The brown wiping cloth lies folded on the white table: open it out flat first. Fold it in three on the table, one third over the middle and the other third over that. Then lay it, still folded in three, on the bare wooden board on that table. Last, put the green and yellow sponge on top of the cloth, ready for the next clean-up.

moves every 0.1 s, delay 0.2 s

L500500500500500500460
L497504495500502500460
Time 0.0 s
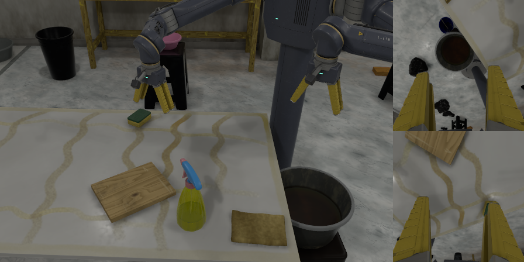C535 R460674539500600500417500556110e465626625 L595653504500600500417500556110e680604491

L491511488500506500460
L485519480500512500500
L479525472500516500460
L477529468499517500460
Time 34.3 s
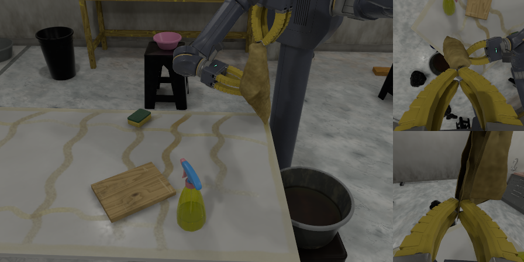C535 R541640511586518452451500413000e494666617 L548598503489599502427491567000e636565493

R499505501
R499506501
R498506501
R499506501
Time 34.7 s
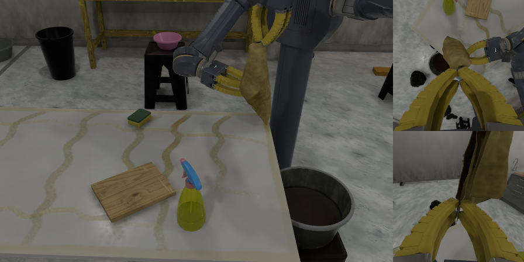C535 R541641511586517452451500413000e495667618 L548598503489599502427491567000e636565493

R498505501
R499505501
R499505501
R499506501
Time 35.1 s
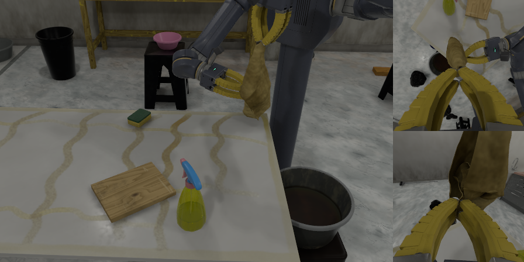C535 R540644511586517452451500413000e495668619 L548598503489599502427491567000e636565493

R498506501
R498506501
R499506501
R499506501
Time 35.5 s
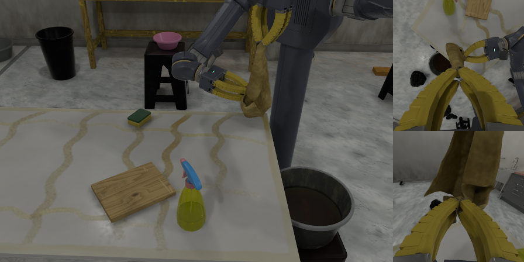C535 R540646512586517452451500413000e495669620 L548598503489599502426491567000e636565493

R499505501
R499504501
hold
hold
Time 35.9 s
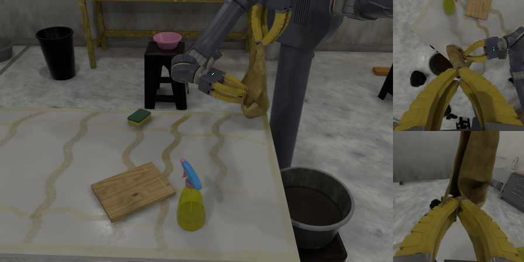C535 R539648512586517452451500413000e496670620 L548598503489599502427491567000e636565493

hold
hold
hold
hold
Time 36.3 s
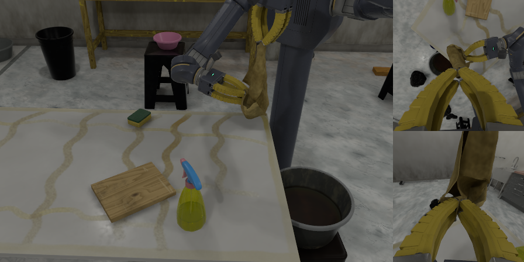C535 R539649512586517452451500413000e496670621 L548598503489599502427491567000e636565493

hold
hold
hold
hold
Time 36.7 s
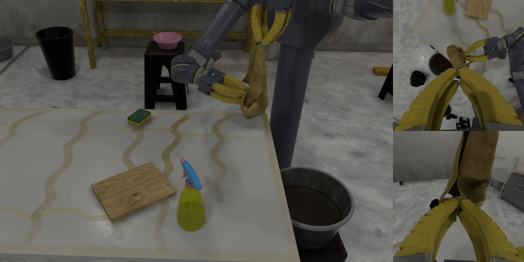C535 R539649512586518452451500413000e496670621 L548598503489599502427491567000e636565493

hold
hold
hold
hold
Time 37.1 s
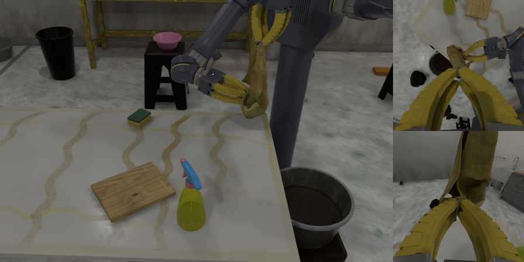C535 R539649512586518452451500413000e496670621 L548598503489599502426491567000e636565493

hold
hold
hold
hold
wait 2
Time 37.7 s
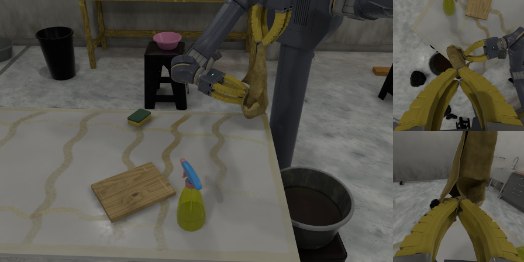C535 R539649512586518452451500413000e496670621 L548598503489599502426491567000e636565493

hold
hold
hold
hold
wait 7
